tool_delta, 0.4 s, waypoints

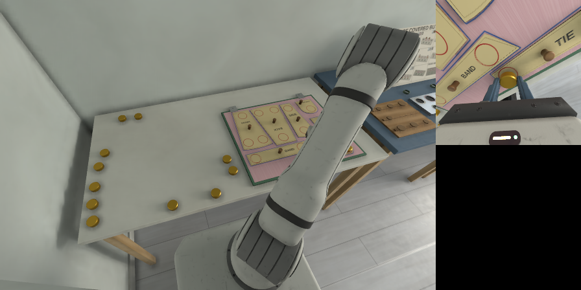R 399 678 486, -8 97 -23, 95 0 -30, 37. Base. Camera 718, 0 78 62, 100 0 0

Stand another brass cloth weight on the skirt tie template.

R502500511499501500513 B500500500
